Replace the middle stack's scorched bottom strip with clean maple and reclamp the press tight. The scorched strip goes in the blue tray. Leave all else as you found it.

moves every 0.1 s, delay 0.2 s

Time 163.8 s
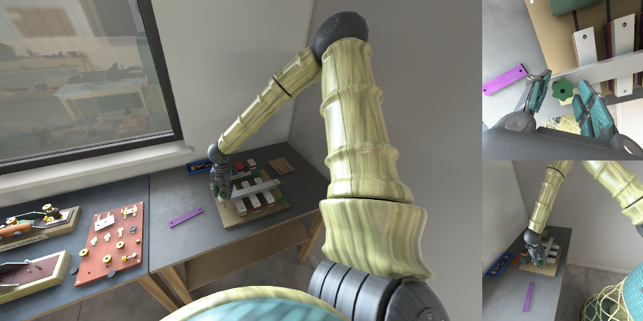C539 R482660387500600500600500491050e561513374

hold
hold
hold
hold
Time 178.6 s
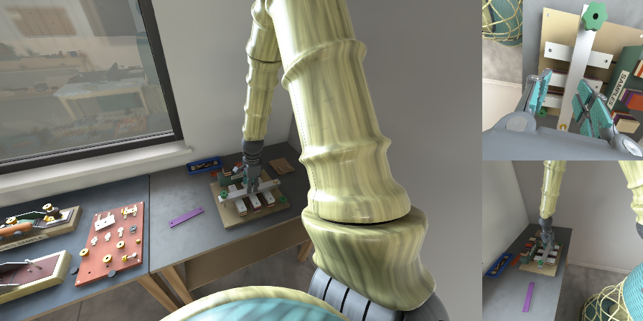C539 R516651391499600500463499593049e525481348

R548513504500444499500
R548515505500444500500
R547521506500446500500
R543526506501451499500
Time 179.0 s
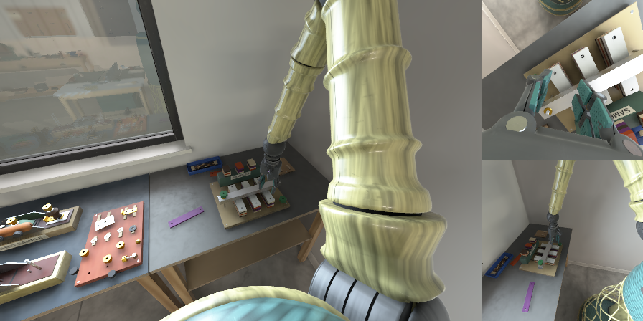C539 R537656393500600500406500534049e553486355

R530528503501466499500
R513525501500483499500e512521514
R503516500500494499500e500514511
R500508499
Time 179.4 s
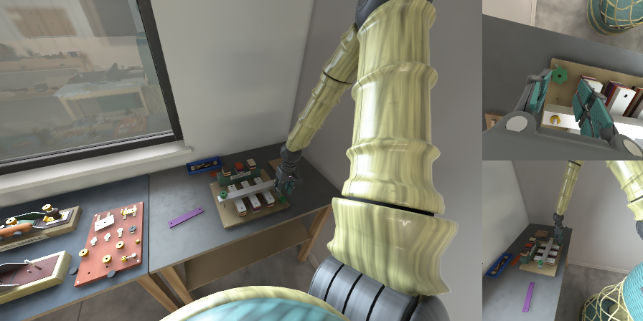C539 R554667395499600500406499467049e574496360

hold
hold
hold
R501506498
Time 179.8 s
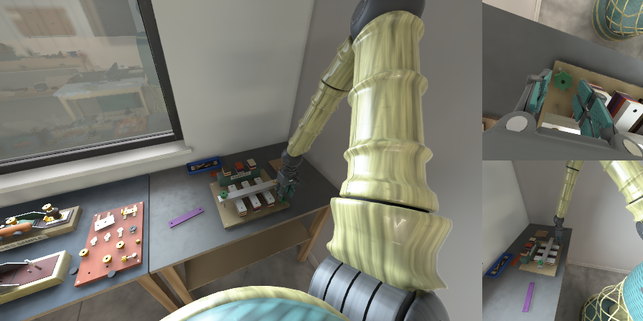C539 R556672396500600500408500462049e575500363

R502512496501501500500
R501516497
R500517499
R500513499
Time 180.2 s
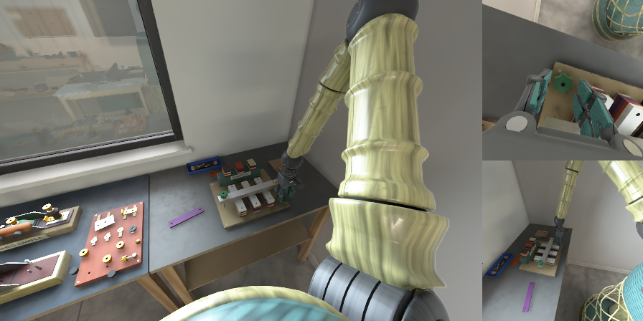C539 R556674395500600500407500462049e572501365

R500507500
hold
R500500499
R499500499500500500476
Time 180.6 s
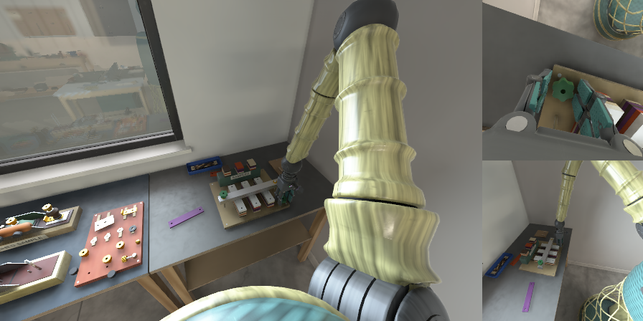C539 R556680395500600500407500463049e569505368

hold
hold
hold
R500499499
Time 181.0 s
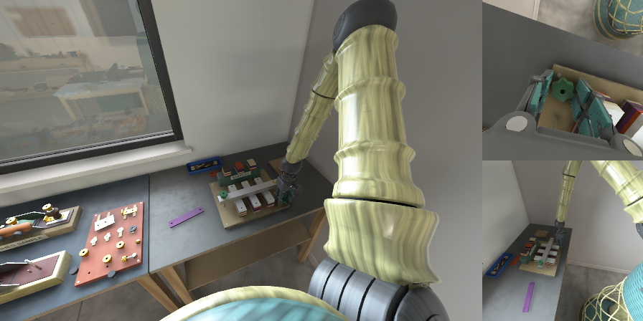C539 R556680395500600500407500463035e569506369

hold
hold
R500494500
R500486500500498500500
R498473501500493500500
